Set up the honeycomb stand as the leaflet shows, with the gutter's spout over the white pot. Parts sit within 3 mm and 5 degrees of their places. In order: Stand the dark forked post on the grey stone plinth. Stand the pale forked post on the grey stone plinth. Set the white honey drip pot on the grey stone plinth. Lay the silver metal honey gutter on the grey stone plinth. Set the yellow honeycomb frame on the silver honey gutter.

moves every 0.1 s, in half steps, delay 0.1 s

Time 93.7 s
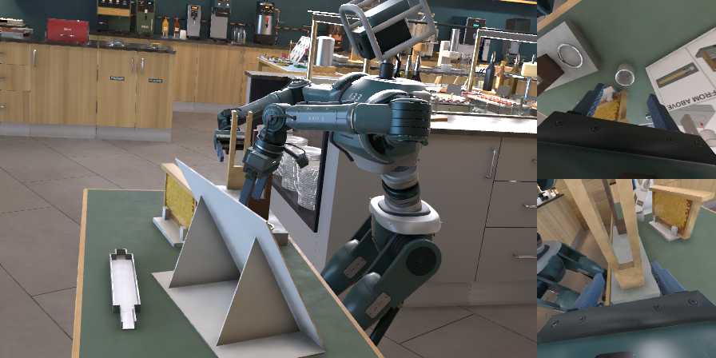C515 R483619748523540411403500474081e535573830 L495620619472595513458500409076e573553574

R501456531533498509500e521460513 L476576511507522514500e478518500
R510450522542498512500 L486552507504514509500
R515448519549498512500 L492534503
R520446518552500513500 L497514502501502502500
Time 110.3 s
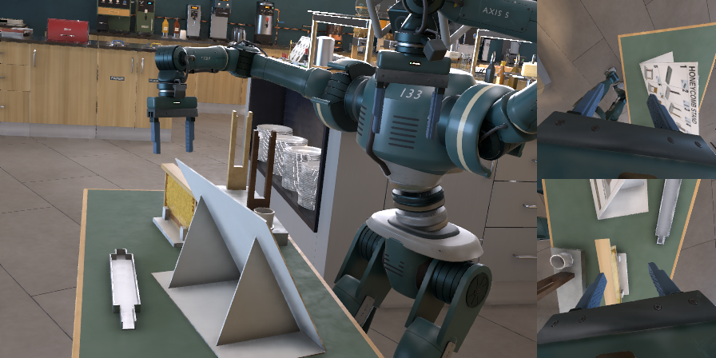C515 R447595623510598485415500447073e483540694 L560547511500600500400500508076e633506503

R447572429489514495500
R453572420489514495500
R462570412488514496500
R472566408489514498500
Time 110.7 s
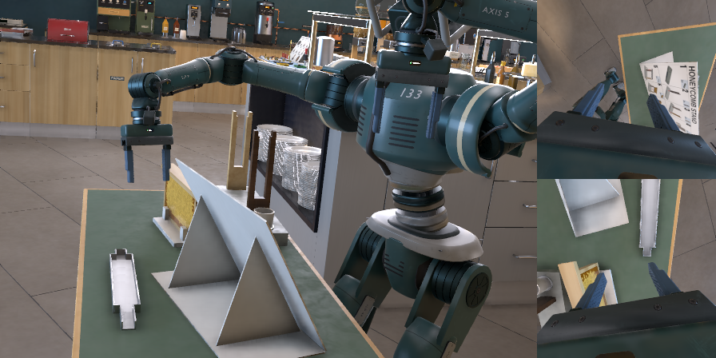C515 R437610608512597477411501455073e476545679 L560547511500600500400500508076e633506503

R481562404489514498500
R487560398489516498500
R494556395488516496500
R503554394488514496500e495534414
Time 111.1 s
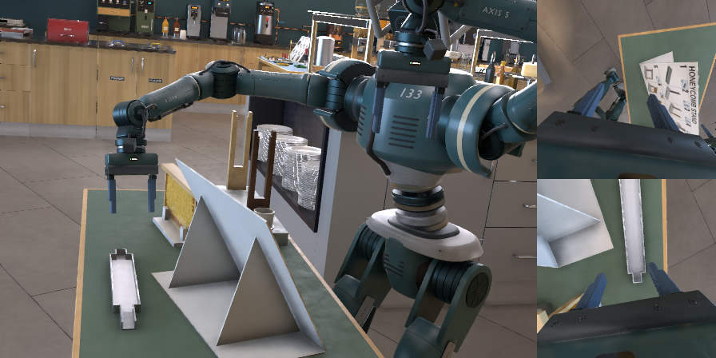C515 R434623588512594469406500465073e473553662 L560547511500600500400500508076e633506503

R510550397489512498500
R514550406490512500500
R513550426492508498500
R510546447494506499500
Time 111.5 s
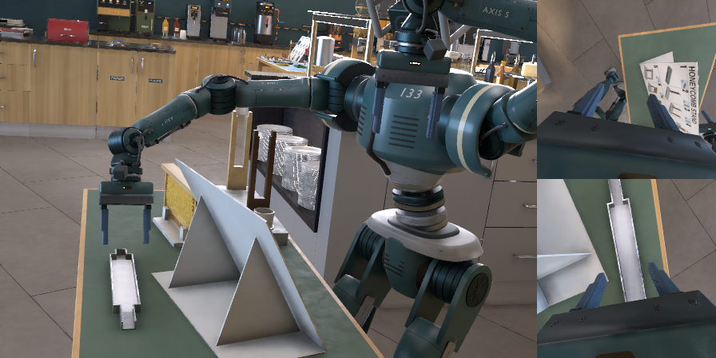C515 R436634570511592462404500472073e474560647 L560548511500600500400500508076e633506503

R507536471
R505524487
R501512494498500501500
hold
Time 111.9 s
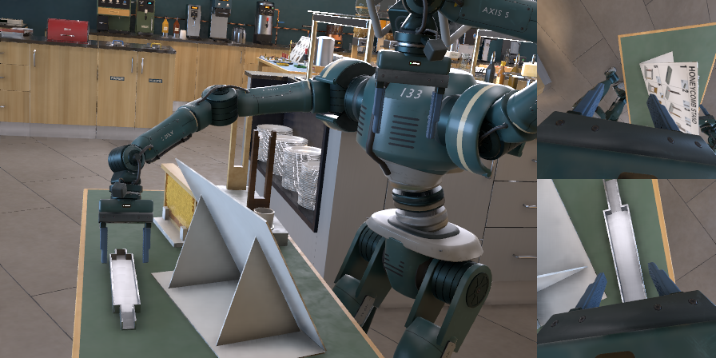C515 R437640566511592461404500473073e475564643 L560547511500600500400500508076e633506503

hold
hold
R499506496
R499514488
R500526486
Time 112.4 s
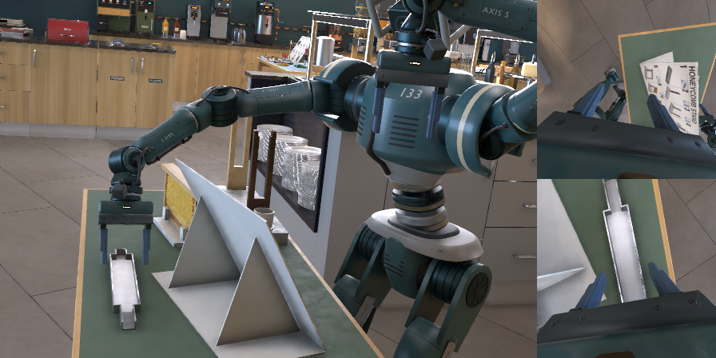C515 R437641566511591461404500474073e476565642 L560547511500600500400500508076e633506503

R501534487
R502534492
R501524494
R501514497
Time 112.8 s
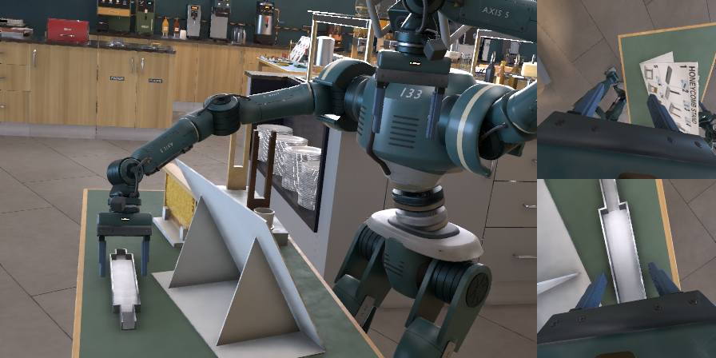C515 R437647563511591461404500473073e478570637 L560547511500600500400500508076e633506503

hold
hold
R500500500
R500500500500502500460
R500500500500500500460
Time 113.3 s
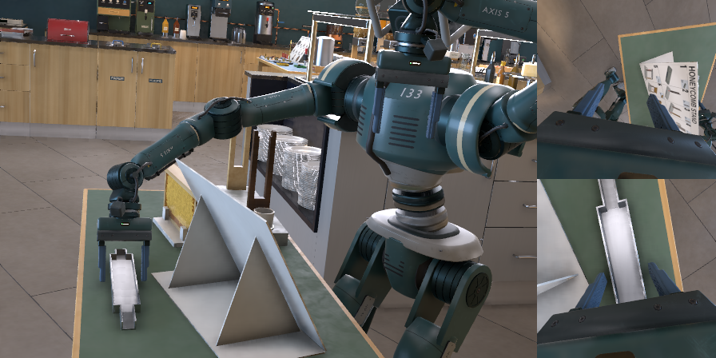C515 R438648563511591461404500474073e478570637 L560547511500600500400500508076e633506503

R500500500500500500460
R500500500500500500460
R500500500500500500460
R500500500500500500490
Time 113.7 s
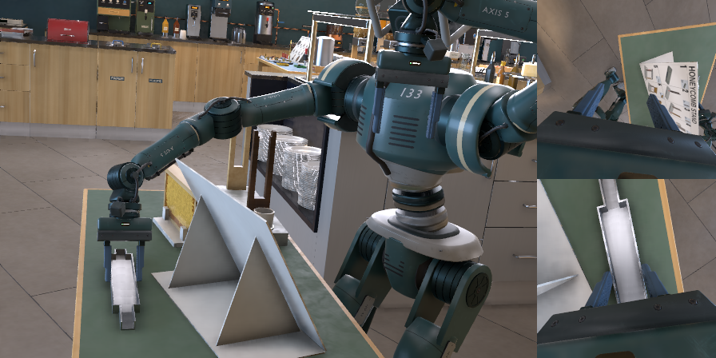C515 R438648563511591461404500474052e478570637 L560547511500600500400500508076e633506503

R500500500500500500490
R500500500500500500490
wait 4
R500492500
R499484498
R498464497
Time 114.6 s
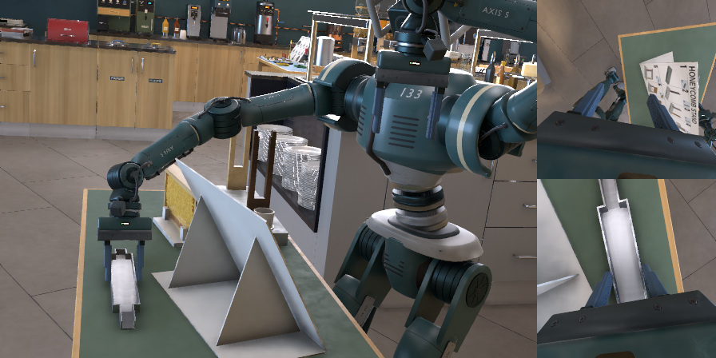C515 R438647563511591461403500474051e478569637 L560548511500600500400500508076e633506503

R497446495
R490424492
R486408490
R483396490
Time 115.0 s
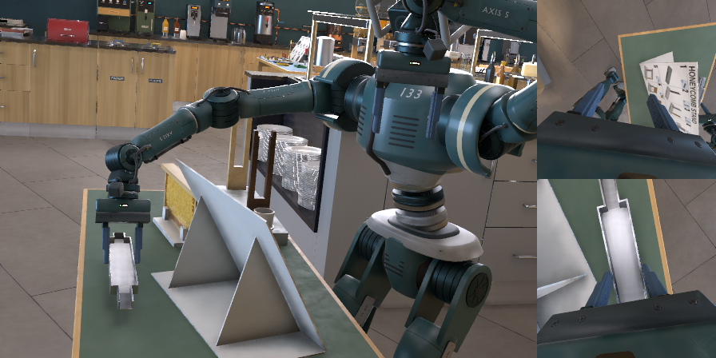C515 R436633561511591461404500474051e476562639 L560547511500600500400500508076e633506503

R484394494
R489392502
R496392512e494438523
R505396525
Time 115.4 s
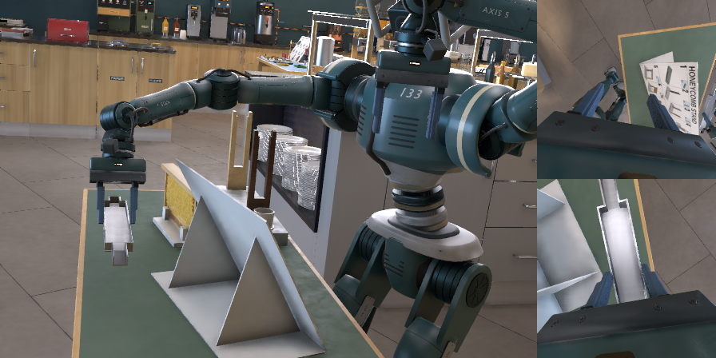C515 R433610562511591461404500474051e475550641 L560547511500600500400500508076e633506503

R514400539
R525406551502500499500
R530412559
R536422567
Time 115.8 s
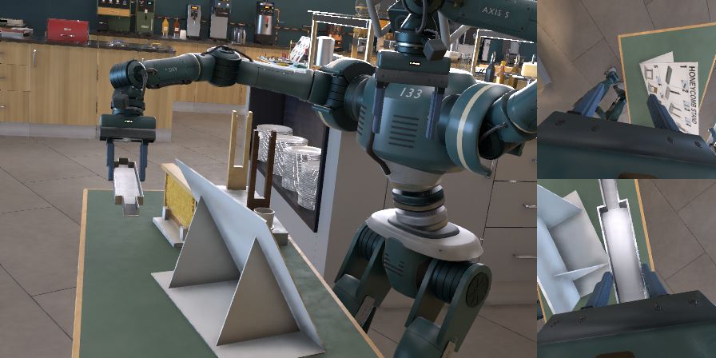C515 R438590571510592461403500474051e474539655 L560548511500600500400500508076e633506503

R540430574
R545436581
R547442584502500499500e522478594
R550450585e527482590
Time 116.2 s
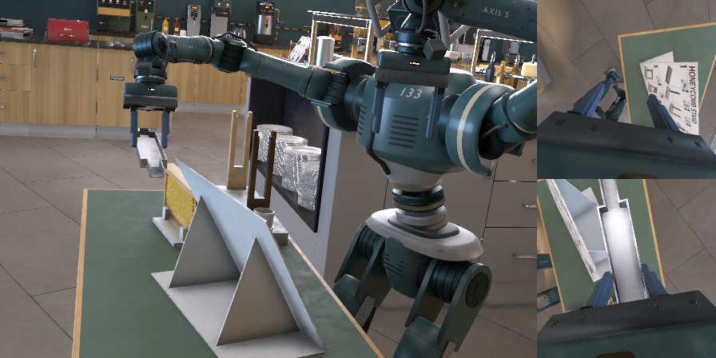C515 R446577588510592462403499474051e477533675 L560547511500600500400500508076e633506503

R552456588
R554462591
R554464591
R553468592
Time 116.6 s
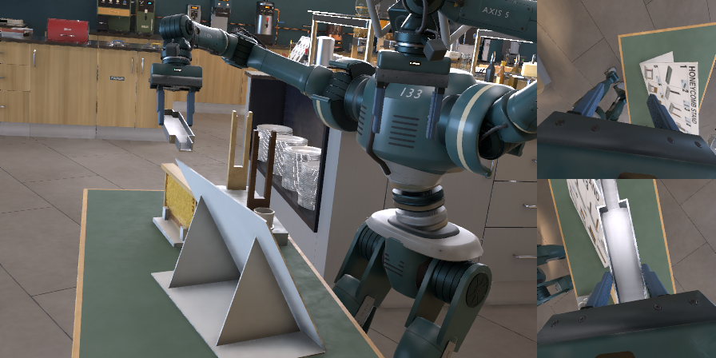C515 R457568607509592462403499474051e484534694 L560547511500600500400500508076e633506503

R553472592
R554476594
R555480596502500499500
R556482597
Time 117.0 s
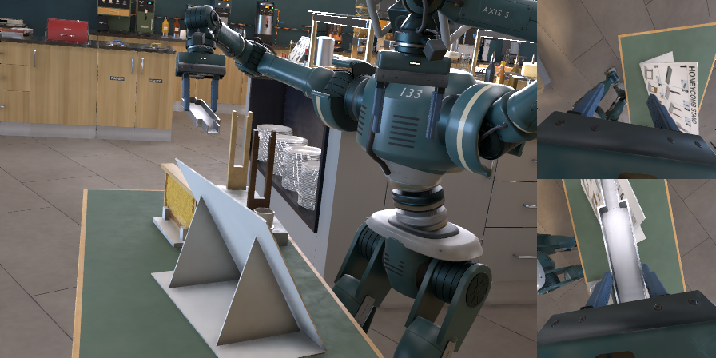C515 R468563626509592462403499475051e494541710 L560547511500600500400500508076e633506503

R555484596
R553488597
R552490598
R553494600e555562535
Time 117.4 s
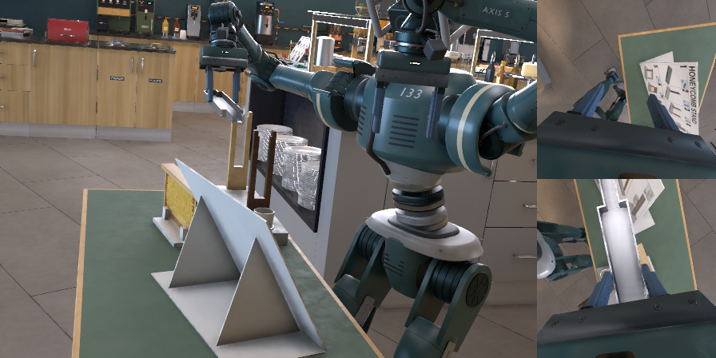C515 R479561646509592462403499475051e506552721 L560547511500600500400500508076e633506503

R551496596
R542500580e554542526
R532502565e561510529
R526502557e567492532
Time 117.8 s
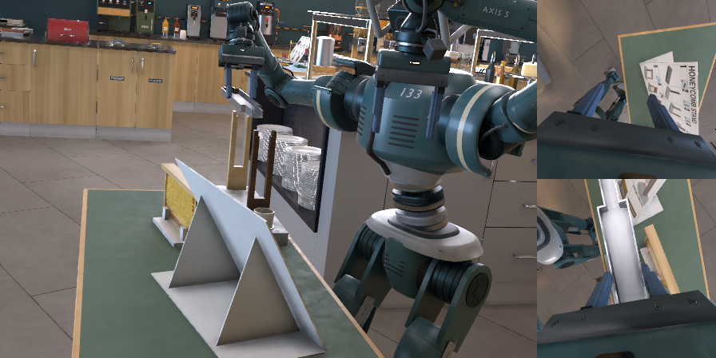C515 R488560663509592462403499475051e518561727 L560547511500600500400500508076e633506503

R528504563502500499500e576486531
R535506580e602480533
R538514595e621480529
R534522600501500502500e624480520
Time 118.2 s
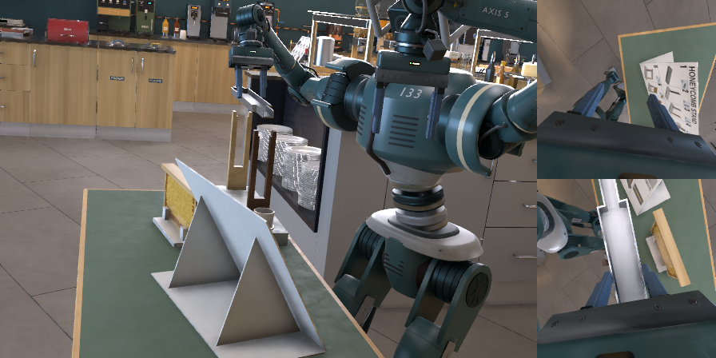C515 R495562679510592463403500475051e538558734 L560548511500600500400500508076e633506503

R522530594e608484509
R507538582e586478502
R496540565e562468499
R490534546e539466498
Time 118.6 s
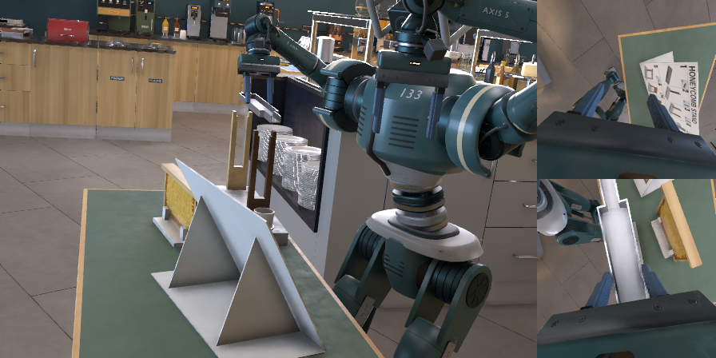C515 R498570697510593463403500474051e557553735 L560547511500600500400500508076e633506503

R491524526503502501500e521476498
R494512509e509486499
hold
hold
